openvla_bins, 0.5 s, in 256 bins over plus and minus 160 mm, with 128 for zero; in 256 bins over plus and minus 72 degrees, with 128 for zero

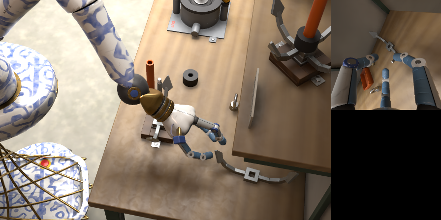R 122 85 1192, 79 53 31, -54 34 77, 40, tips 0 -28 146, 24 14 147, -24 14 146. Base. Camera 1127, 0 -58 -81

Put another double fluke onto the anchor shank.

127 135 139 128 128 129 71 128 128 128 128 128 128 128 128 128 128 128 128
